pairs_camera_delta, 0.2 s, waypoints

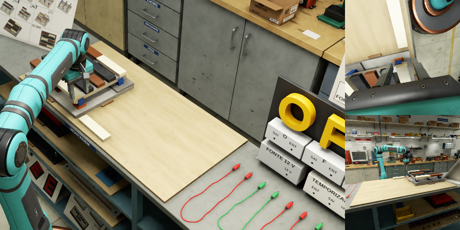R -350 -84 1778, -6 75 66, -72 43 -55, 52. Camera 2119, 5 -75 -66

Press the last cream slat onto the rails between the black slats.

position x=+60 y=+75 z=-34 rotation rx=-0.3 ry=+0.2 rz=-0.6
